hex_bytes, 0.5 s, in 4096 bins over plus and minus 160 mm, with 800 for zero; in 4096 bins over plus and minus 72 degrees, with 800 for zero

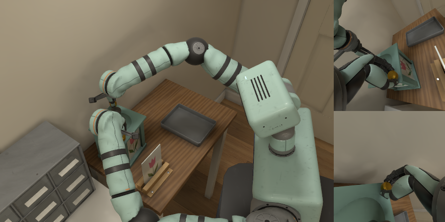R -205 793 799, 0 100 0, -26 0 97, 20, tips 14 22 104, 21 54 106, 5 55 106. L -154 793 636, 0 100 -1, -1 -1 -100, 20, tips 12 -23 104, 20 -55 105, 5 -55 105. Base. Camera 990, 0 72 69, 100 0 0

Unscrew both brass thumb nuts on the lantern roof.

7F07FA801807802171F068008008007F77FE7F48008008008097FD7FD802807176EF9800800800800800800800800800800800800
